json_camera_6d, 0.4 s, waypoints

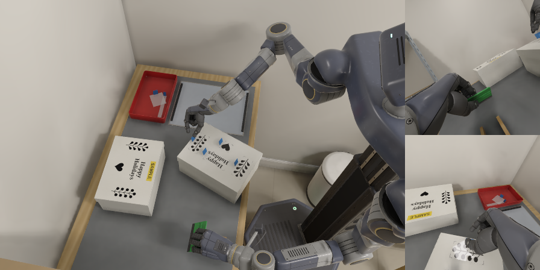R -40 -12 1251, -23 86 45, -73 -46 51, 8, tips 15 31 125, 15 63 126, 7 43 74, -10 40 66, -22 40 59. L -12 336 1113, -53 12 84, 75 54 39, 1, tips 15 -38 124, 22 -54 125, 4 -54 125, -12 -53 120, -27 -53 109. Base. Camera 1209, 1 -55 -84
{"right": {"position": [-0.040, -0.012, 1.251], "rotation": [-0.647, 0.217, -0.731, -0.729, -0.459, 0.508], "gripper": 0.008, "thumb": [0.015, 0.031, 0.125], "index": [0.015, 0.063, 0.126], "middle": [0.007, 0.043, 0.074], "ring": [-0.010, 0.040, 0.066], "little": [-0.022, 0.040, 0.059]}, "left": {"position": [-0.012, 0.336, 1.113], "rotation": [0.400, -0.834, 0.379, 0.746, 0.537, 0.394], "gripper": 0.001, "thumb": [0.015, -0.038, 0.124], "index": [0.022, -0.054, 0.125], "middle": [0.004, -0.054, 0.125], "ring": [-0.012, -0.053, 0.120], "little": [-0.027, -0.053, 0.109]}, "base": [0.000, 0.000, 0.000]}

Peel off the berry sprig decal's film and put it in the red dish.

{"right": {"position": [-0.040, -0.012, 1.251], "rotation": [-0.646, 0.217, -0.731, -0.729, -0.459, 0.508], "gripper": 0.008, "thumb": [0.015, 0.031, 0.125], "index": [0.015, 0.063, 0.126], "middle": [0.007, 0.043, 0.074], "ring": [-0.010, 0.040, 0.066], "little": [-0.021, 0.040, 0.059]}, "left": {"position": [-0.012, 0.334, 1.113], "rotation": [0.400, -0.834, 0.380, 0.746, 0.537, 0.393], "gripper": 0.000, "thumb": [0.015, -0.053, 0.119], "index": [0.021, -0.045, 0.121], "middle": [0.005, -0.052, 0.124], "ring": [-0.012, -0.051, 0.120], "little": [-0.027, -0.053, 0.109]}, "base": [0.000, 0.000, 0.000]}
